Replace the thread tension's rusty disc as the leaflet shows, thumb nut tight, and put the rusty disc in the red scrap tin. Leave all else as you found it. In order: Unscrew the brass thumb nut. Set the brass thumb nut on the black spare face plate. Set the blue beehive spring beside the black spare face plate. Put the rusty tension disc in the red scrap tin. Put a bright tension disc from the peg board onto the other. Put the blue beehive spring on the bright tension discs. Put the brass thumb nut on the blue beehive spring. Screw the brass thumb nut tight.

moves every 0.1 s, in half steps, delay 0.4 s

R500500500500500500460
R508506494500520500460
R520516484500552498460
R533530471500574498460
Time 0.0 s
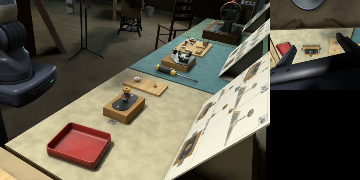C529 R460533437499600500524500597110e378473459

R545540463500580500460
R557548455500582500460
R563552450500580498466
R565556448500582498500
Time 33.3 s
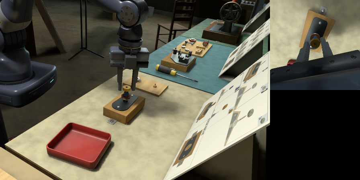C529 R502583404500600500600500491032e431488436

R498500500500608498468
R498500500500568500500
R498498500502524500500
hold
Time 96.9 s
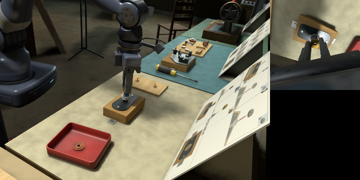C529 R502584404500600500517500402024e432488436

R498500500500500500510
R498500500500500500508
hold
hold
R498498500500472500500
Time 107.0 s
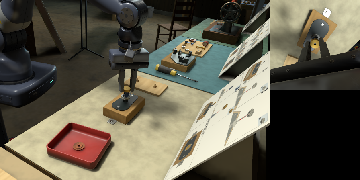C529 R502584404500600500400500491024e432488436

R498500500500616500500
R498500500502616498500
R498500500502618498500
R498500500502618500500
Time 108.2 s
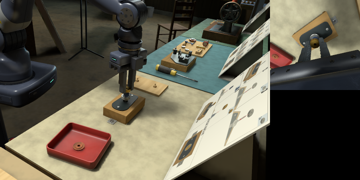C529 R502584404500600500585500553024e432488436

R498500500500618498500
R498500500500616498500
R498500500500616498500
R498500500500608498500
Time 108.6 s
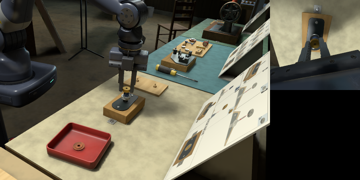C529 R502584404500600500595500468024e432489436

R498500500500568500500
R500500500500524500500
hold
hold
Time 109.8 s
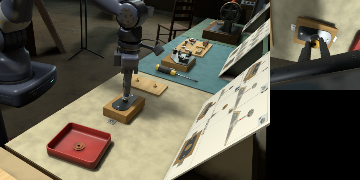C529 R502584404500600500506500400024e432488436

hold
R500494500500500500535
R498478500
R496460500
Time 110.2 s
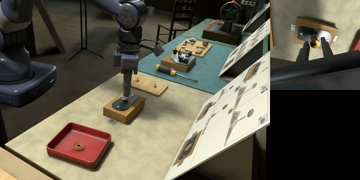C529 R502585404500600500506500400035e432488436

R494442502
R488430504
R478426511
R470430513
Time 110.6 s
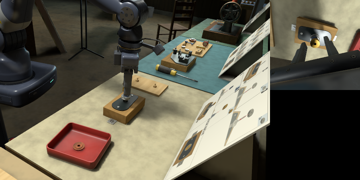C529 R502581404500600500506500400057e431487437

R468442515
R470452513
R476462511
R482472506
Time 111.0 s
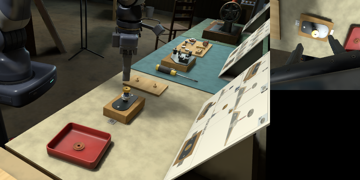C529 R499567405500600500506500400070e423483440

R490484502
hold
hold
hold
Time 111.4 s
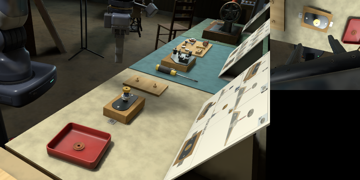C529 R493557408500600500506500400070e417480443

hold
hold
hold
hold
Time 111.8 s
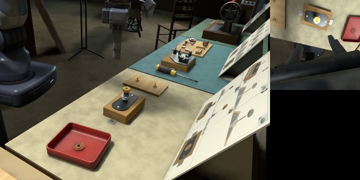C529 R493556408500600500506500400070e417479443

hold
hold
hold
hold
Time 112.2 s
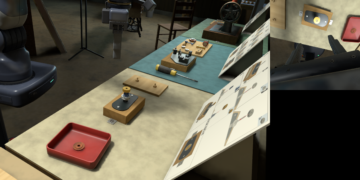C529 R493556408500600500506500400070e417479443

hold
hold
hold
hold
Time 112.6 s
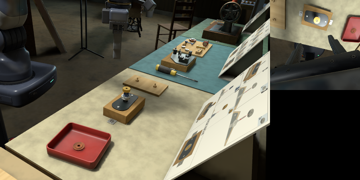C529 R493556408500600500506500400070e417479443

done
